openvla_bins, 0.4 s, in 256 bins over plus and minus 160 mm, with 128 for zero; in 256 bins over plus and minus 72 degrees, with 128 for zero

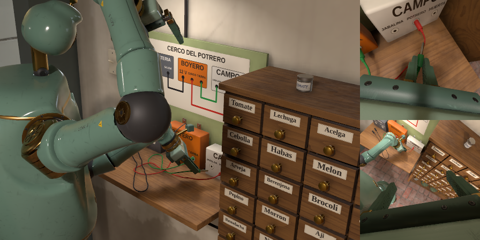R -56 -165 1030, 38 47 80, 91 -34 -23, 110. L 54 177 1624, 61 71 34, 8 38 -92, 12. Base. Camera 849, 1 -93 -37

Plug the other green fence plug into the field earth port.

128 128 128 128 128 128 255 136 130 134 129 100 117 0 128 128 128
